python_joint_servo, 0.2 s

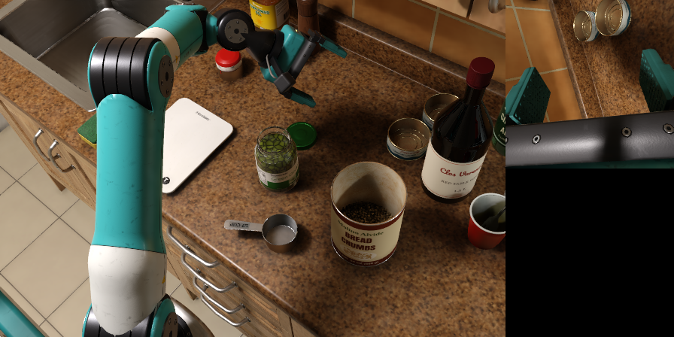R joints -31 41 86 64 27 -77, 772 -30 231, 45 -67 -60, -70 15 -69, 94. Torso joints 748. Camera 205 -461 986, 37 44 -82, 64 -76 -12
arm.servo_j([-0.540, 0.721, 1.502, 1.114, 0.466, -1.351])
arm.gripper.move(0.094)
torso.move(0.748)

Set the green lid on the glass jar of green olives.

arm.servo_j([-0.611, 0.896, 1.285, 1.218, 0.597, -1.873])
